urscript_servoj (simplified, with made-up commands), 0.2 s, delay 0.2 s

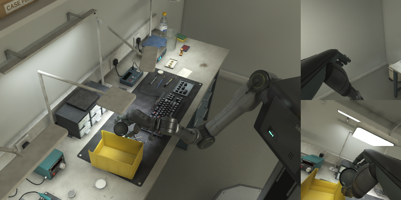R joints 30 7 109 -42 -79 48, 748 -372 203, 56 -31 -77, 47 -65 60, 44, tips 19 13 148, 18 97 149, 7 53 74, -12 51 67, -26 49 61. L joints 35 136 139 91 -65 103, 431 408 554, 41 -6 -91, -73 -62 -29, 114, tips 18 13 147, 25 -124 148, 5 -124 149, -15 -125 145, -33 -123 122. Torso joints 718. Camera 960 578 1289, -26 -69 -68, -95 31 4
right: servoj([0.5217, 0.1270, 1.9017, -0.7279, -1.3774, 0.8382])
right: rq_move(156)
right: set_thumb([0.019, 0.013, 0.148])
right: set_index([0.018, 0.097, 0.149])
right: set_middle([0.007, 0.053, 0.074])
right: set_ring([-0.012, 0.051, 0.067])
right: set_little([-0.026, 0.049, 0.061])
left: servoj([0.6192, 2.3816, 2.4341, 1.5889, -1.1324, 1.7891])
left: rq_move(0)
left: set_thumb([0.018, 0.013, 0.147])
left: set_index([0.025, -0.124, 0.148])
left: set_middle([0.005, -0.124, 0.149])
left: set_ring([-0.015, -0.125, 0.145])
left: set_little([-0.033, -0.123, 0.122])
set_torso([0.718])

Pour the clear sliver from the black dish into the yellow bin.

right: servoj([0.5198, 0.0217, 1.8190, -0.9368, -1.1689, 0.6130])
right: rq_move(189)
right: set_thumb([0.020, 0.028, 0.147])
right: set_index([0.019, 0.083, 0.148])
right: set_middle([0.007, 0.053, 0.075])
right: set_ring([-0.012, 0.052, 0.066])
right: set_little([-0.025, 0.049, 0.061])
